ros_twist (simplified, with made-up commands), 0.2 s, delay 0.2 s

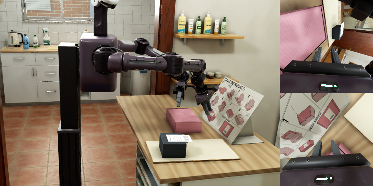R 657 -31 1001, 39 5 -92, -61 -73 -30, 30. L 508 69 1019, -30 -79 -54, -21 -49 84, 30. Base. Camera 36 -1604 1583, 14 95 -29, 99 -13 4

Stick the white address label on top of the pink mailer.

right_twist: {linear: {x: -0.004, y: -0.005, z: 0.002}, angular: {x: 0.01, y: 0.00, z: 0.00}}
right_gripper: {position: 0.030}
left_twist: {linear: {x: -0.004, y: -0.005, z: 0.002}, angular: {x: 0.02, y: 0.00, z: 0.00}}
left_gripper: {position: 0.030}
cmd_vel: {linear: {x: 0.010, y: -0.080}, angular: {z: -0.30}}
